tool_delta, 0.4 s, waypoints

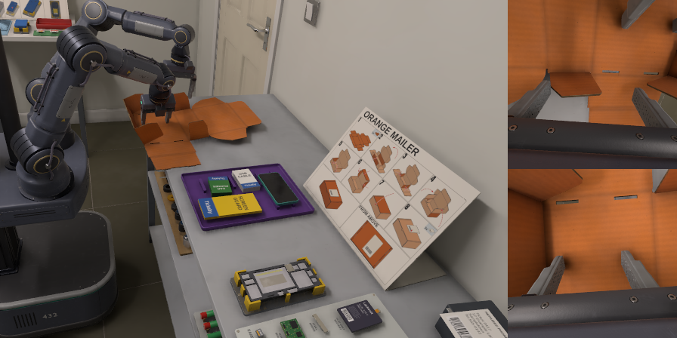R -274 681 1305, -18 90 39, 91 0 42, 76. L -226 623 1429, -12 99 -5, -91 -13 -40, 110. Base. Camera 1479, 7 54 84, 99 -12 0

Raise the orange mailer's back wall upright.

R497501506500500500501 L501545486499500500500 B500500500
